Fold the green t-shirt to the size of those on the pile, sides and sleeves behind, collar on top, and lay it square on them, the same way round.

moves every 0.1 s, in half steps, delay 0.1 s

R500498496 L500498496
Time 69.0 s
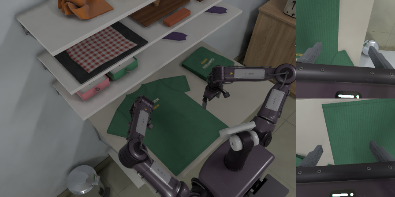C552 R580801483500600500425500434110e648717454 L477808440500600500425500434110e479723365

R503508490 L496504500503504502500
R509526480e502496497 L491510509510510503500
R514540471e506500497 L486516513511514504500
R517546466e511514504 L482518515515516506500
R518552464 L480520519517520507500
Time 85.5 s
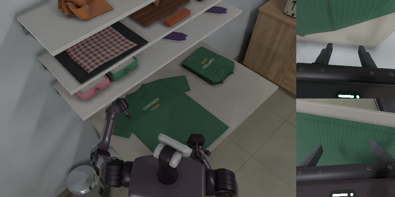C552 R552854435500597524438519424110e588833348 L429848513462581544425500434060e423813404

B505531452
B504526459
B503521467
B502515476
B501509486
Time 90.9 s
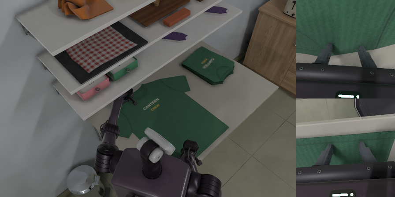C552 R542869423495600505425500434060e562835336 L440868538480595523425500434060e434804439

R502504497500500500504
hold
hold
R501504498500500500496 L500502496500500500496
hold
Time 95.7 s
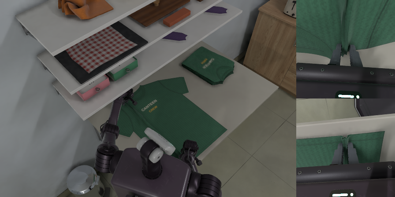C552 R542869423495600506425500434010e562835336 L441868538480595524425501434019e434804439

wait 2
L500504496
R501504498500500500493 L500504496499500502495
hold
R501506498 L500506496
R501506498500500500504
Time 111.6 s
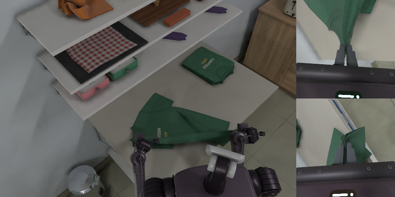C552 R623844459495582557508557418005e604835361 L470844444474580554509558419005e484834332

R499498497500498500500 B494430561
B495431560
B495432560
B495434559
B495435557
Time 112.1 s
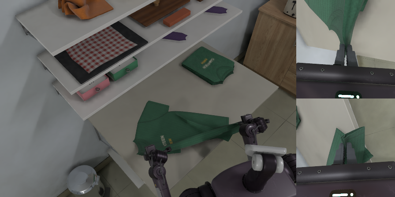C552 R629844473481582554527557423005e634835374 L484844423462580546527558423005e523834317

B495438554
B495441552
B495444549
R498498499 L499500497500500500500 B495448545
B496453541
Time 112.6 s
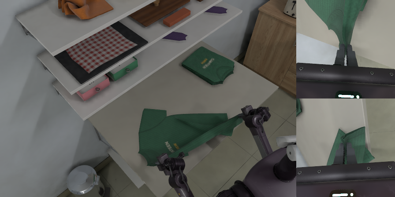C552 R631844488470582549544557431005e660835394 L502844406453580536544558431005e567833312

B496457537
B496462533
B497469528
B497474523
B497480518
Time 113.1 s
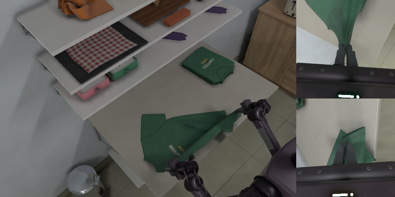C552 R631844497464582544553557437005e671835406 L513844399448580530552558437004e588833314

B498486513
B499492507
hold
hold
hold
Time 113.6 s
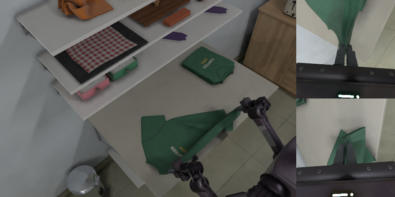C552 R631844500462582543555557439005e674835409 L516844397447580528554558439004e593833315

hold
hold
hold
hold
hold
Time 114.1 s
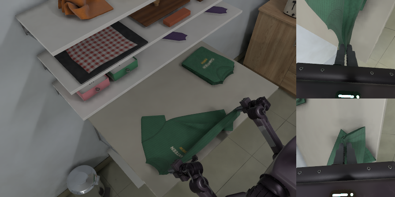C552 R631844499462582543555557439005e673835409 L516844397447580528555558439004e593833315

hold
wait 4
Le506500494
hold
hold
hold
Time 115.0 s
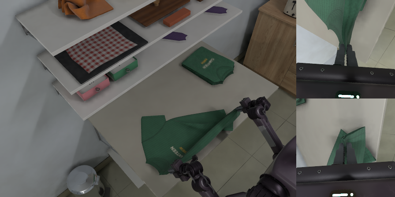C552 R631844499462582543555557439005e674835409 L516844397447580528555558439004e594834314

hold
hold
hold
R503482499503500504500 L502482501503500502500
R502466501506500506500e498500495 L502466501507500504500
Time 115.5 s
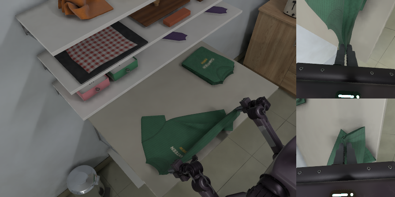C552 R631844499462582543555558439005e674835409 L516844397447580529554558439004e594833313

R502458501508500507500e497500489 L502458501509502505500e503502511
R502454501510500508500e495500493 L501456503510502508500e500502509
R502452501510500508500e494500494 L499452502510502506500e503506511
R501450503510500508500e493500496 L499448502510502506500e506506517
R503446504511500509500e490498497 L503444502512500507500e500504516
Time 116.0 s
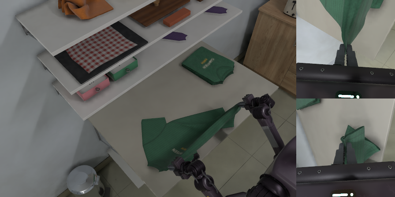C552 R630830500456575550550567444005e675835408 L515831399443574537549566444004e598835318

R503444504510500510500e487498499 L503440502513500510500e495502513
R502440501510500510500 L502440501513502510500e498502520
R502438501511500509500 L501440503511502509500e502504526
R502438501513500510500 L501440503511500509500e500502525
R503436502512500511500 L501438503513500510500e499502531
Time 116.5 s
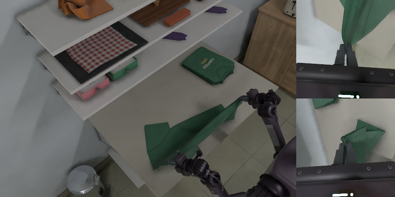C552 R631816501451566556544575451005e675835410 L516816399439565545544575450004e598835322

R503434502510500510500 L502434501513502510500e498502536
R503434502511500509500 L502434501513502510500e492500535
R503434502513500510500 L503432502513502510500
R503434499512500511500 L504434500511502509500
R503432499510500510500 L503434499511500509500
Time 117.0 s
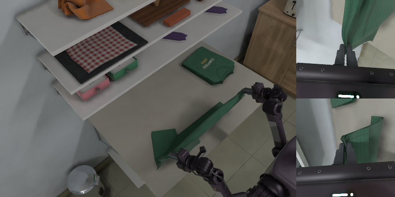C552 R631798502445555563537584459005e675834418 L516798401435554553536584459004e597836331

R503432499511500509500 L503434499511500509500
R503436499511500509500 L503436499511502509500e466492529
R505440498509500509500 L503438499511502509500e428484499
R505440498509500509500 L503440499510500508500e383468467
R504436497511500509500 L502440497510500508500e377454466
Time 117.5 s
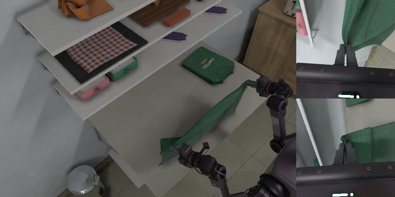C552 R632781502441544567529590467005e674832428 L517780401432543559529590467004e585834335

R502436497511500509500 L502438497510502508500e397450484
R504436497510500508500 L505436498510502508500e420454499
R505436498509500509500 L507436499510500508500e444464510
R507438499509500509500 L508438498510500508500e463472521
R508440498510500508500 L506440497510500508500
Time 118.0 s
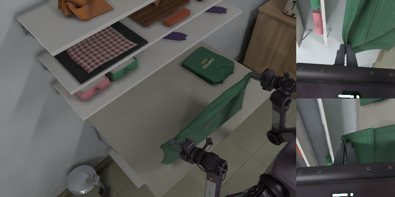C552 R632762502438533571522595476005e671825442 L518762401429532563521595476004e557820331

R506442497510500508500 L505440496510500508500
R505444496508500507500 L505444496508502507500
R505446496508500507500e492472535 L505446496508502507500
R506450497508500507500 L505450498508500507500
R506454497506500506500 L506452497506500506500
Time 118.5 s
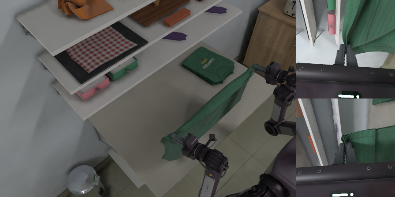C552 R633748502436525573516597482004e669819450 L518748400428524565516597482004e551815337

R506456497506500506500 L506456497506500506500
R505458496506500506500 L505460496506500506500
R505470496 L504472497
L504486497
L504494497502500501500
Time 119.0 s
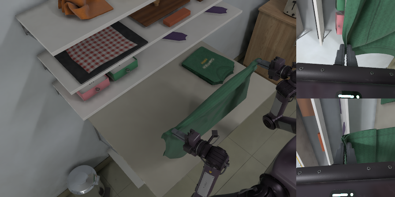C552 R634738501435519574513598486004e666812457 L519739400428519566513598485004e547809342

L502498497
hold
R501498498502500501500
hold
hold
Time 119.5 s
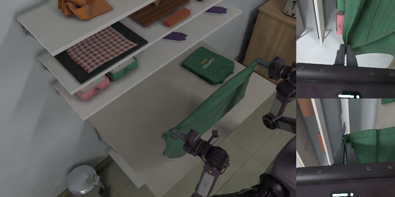C552 R634739502435519574513598486004e666812457 L519739400428519566512598486004e547809342

R504498497 L504498497
hold
hold
hold
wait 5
R497514505497500498500 L497512505497500496500
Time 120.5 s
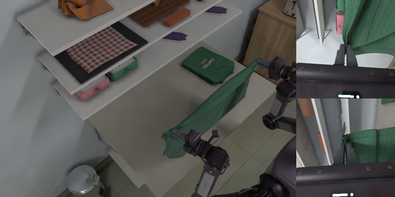C552 R634739502435519574513598486004e666812456 L519739400428519566512598486004e547809342

R491530511493500496500 L492526514494500494500
R489536517493500496500 L488534518494500494500
R488536518492502493500 L486536517494500494500
R486534517492502493500 L486536517494500494500
R488536518494500494500e497512485 L487536520494500494500
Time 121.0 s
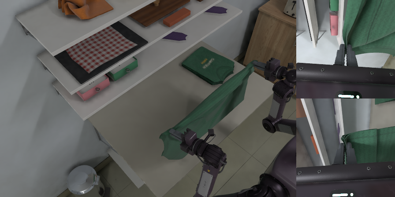C552 R631746505436526573517597480004e666816453 L516746404429526565517597481004e549812342

R485536519496500495500 L486538522494500494500
R483538523494500494500 L483538523494500494500
R482540524494500494500 L481538522494500494500
R480540523494500494500 L481538522494500494500
R481538522494502494500 L480540523492500493500
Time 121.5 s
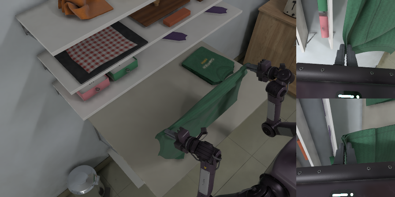C552 R625759512438535570523594474004e663819447 L510758411431535563523594474004e556817345

R482540524492502493500 L479542525492500493500
R481542526492500493500 L481542526494500494500
R478542527493500496500 L481540526494500494500
R478542527494500494500 L478542527494500494500
R477540526492500493500 L476542528494500494500
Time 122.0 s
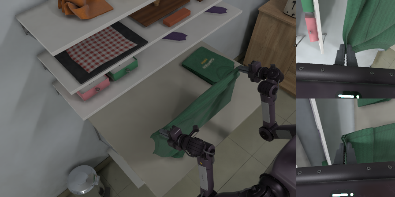C552 R619771520440543568528590467004e657820441 L504770419433543561529590468004e563821352

R477540529492502493500 L477542529492500493500
R479542530494502494500 L477542529492500493500
R477542529494500494500 L477542529494502494500
R475542529494500494500 L476540530494502494500
R476540530494500494500 L476540530494500494500
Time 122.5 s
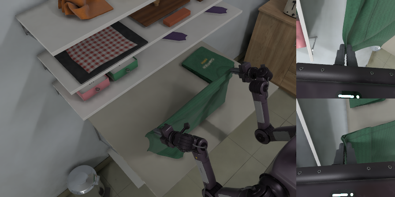C552 R613782528443551565533586462004e652819438 L497782427437551559534586462004e570822360

R475540529494500494500 L475540529494500494500
R475540529494500494500e479488493 L475540529494500494500
R474538531494502494500e484490496 L475540532495500497500
R475538532495502497500e484488500 L474538531495500497500
R475536532495500497500e482484504 L474536531496500495500
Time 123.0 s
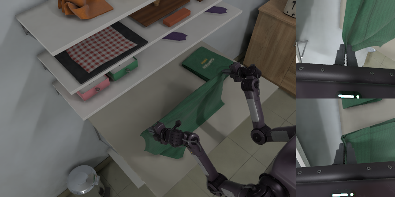C552 R605794537447558562538582456004e645816435 L490794436440557556538582457004e577820370

R474536531496500495500e482480508 L474536531496500495500
R472534530497500496500e484480512 L474536531496502495500
R475534529497500496500e491484516 L475534529497502496500
R476534530497500496500e496484520 L475532529497500496500
R475530532497500498500 L475530529497500496500
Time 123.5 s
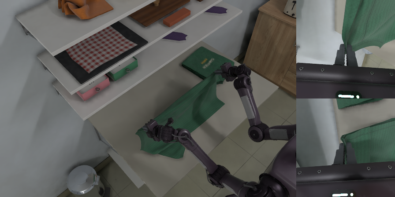C552 R596806547449563559541578453004e641811438 L481806447443562554541578453004e578814379

R475530529497502498500 L475530529497500496500
R475528529 L475528529
R475528529499500497500 L475526529498502499500
R476524528 L476526528499502497500
R478522527498500499500 L475524525499500497500
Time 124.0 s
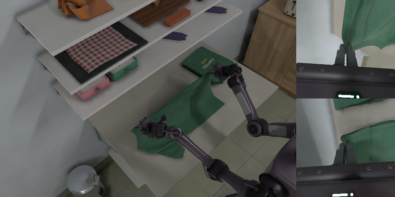C552 R588815557450565557543576451004e639806443 L473815456446565553543576451004e575807383

R478522527498500499500 L477522526
R478522527498500499500 L477520524498500499500
R479520525 L480520523
R481516522 L481516522501502498500
R490508510 L490508510
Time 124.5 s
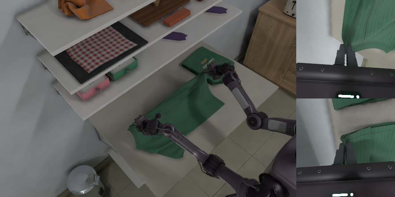C552 R582821564451566556544575450004e639800449 L467821463447567552544575450004e570801386

L498500499
hold
hold
R502498497498500499500
hold
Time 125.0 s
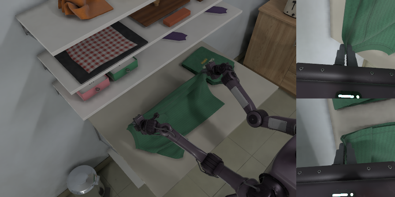C552 R580822566450566556543575450004e640798451 L465822465447566553544575450004e568799386

hold
L500498496
hold
hold
hold
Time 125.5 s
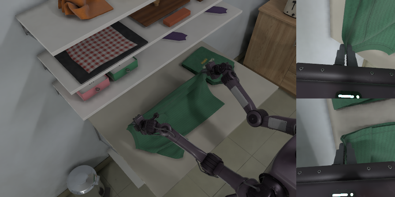C552 R580822566451567556544574449004e640798451 L465822465447566553544575450004e568799386

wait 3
L502498497
hold
L503498495
R506498494 L507498492 B502499500
R509498489 L510498490498500499500 B505499500
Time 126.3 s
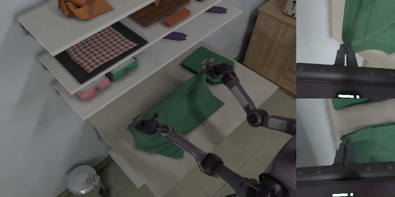C552 R580822566451567556544575449004e640798451 L465822465447566553544575450004e568799386

R511498488 L511498488 B508500500
R513500484e496504491 L512500486 B509500500
R513500480 L513500480 B511500500
R517496477 L518498476 B513500500
R523498476 L522496478 B514500500
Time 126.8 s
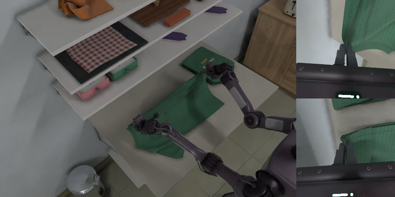C552 R580822566451567556544575450004e636801451 L465822465448567553544574450004e568802388

R521500475 L522498478 B514500500
R521498475 L521498475 B515500500
R522498478 L521498475 B515500500
R519498478 L520498477 B514500500
R517498477 L519498478 B513500500
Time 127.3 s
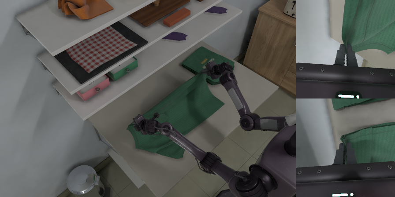C552 R581823566451567556544574449004e632807451 L465822465448567553544574450004e569809392

R517498477 L516498479 B512500500
R517498482 L515498481 B511500500
R514498487 L512498486 B509500500
R509498489 L509498489 B506500500
R507498492 B503500500
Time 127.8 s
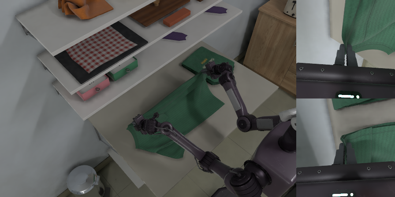C552 R580822566451567556544575450004e629811452 L465822465448567553544574449004e568813395

L504496493
hold
hold
R501498498
L500500500
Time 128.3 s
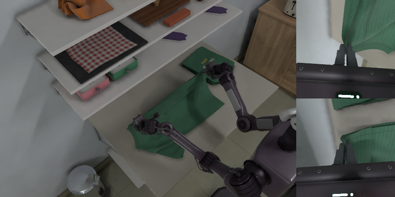C552 R580822566451567556544575450004e629812452 L465822465448567553544574449004e568813395

hold
hold
hold
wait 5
Le491502495
Le483508481
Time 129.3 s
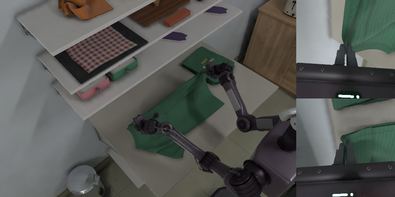C552 R580822566451567556544574449004e629812452 L465822465448567553544574450004e568814394

Le478512474
Le478512474
Le479510477
hold
hold
